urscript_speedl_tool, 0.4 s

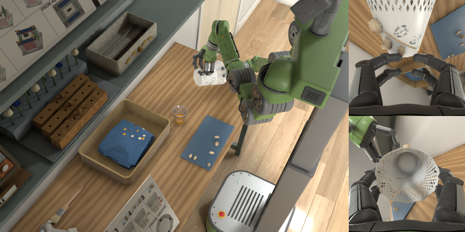R 273 1446 1433, -89 -14 -43, -39 71 58, 112, tips 19 -64 147, 18 64 147, -18 64 147, -18 -62 147. L 171 1375 1371, -30 94 -14, 43 0 -90, 20, tips 18 19 131, 18 -17 130, -18 -18 131, -18 18 131. Base. Camera 1606, 2 78 62, 100 -3 0

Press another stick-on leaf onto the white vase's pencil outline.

speedl(in_tool([0.000, 0.000, 0.000, 0.00, 0.00, 0.00]), a=5) # right
rq_move(59) # right
set_thumb([0.000, 0.000, 0.000]) # right
set_index([0.000, 0.000, 0.000]) # right
set_middle([0.000, 0.002, 0.000]) # right
set_ring([0.000, 0.000, 0.000]) # right
speedl(in_tool([-0.002, -0.016, -0.014, 0.00, 0.00, 0.00]), a=5) # left
rq_move(213) # left
set_thumb([0.000, 0.000, 0.000]) # left
set_index([0.000, 0.000, 0.000]) # left
set_middle([0.000, 0.000, 0.000]) # left
set_ring([0.000, 0.000, 0.000]) # left
set_base([0.000, 0.000, 0.000])
